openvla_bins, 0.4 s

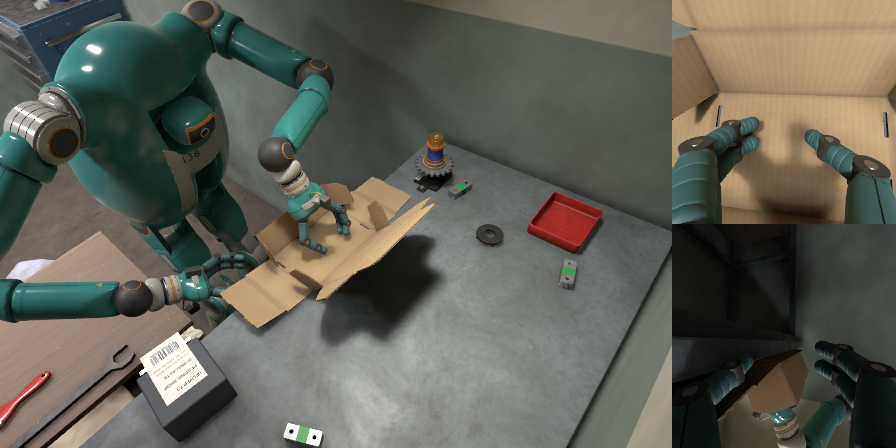R -207 113 993, 85 -16 51, -51 -54 67, 68, tips 0 -43 146, 12 42 146, -12 42 146. L -10 35 991, 48 75 46, -66 65 -38, 49, tips 0 32 144, 12 -35 147, -12 -35 147. Base. Camera 1614, -10 -68 -72

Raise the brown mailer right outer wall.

128 119 113 56 129 94 116 128 133 127 128 124 128 128 124 128 128 128 128 128 128 128 157 128 129 127 128 128 128 128 128 128 128 128 128
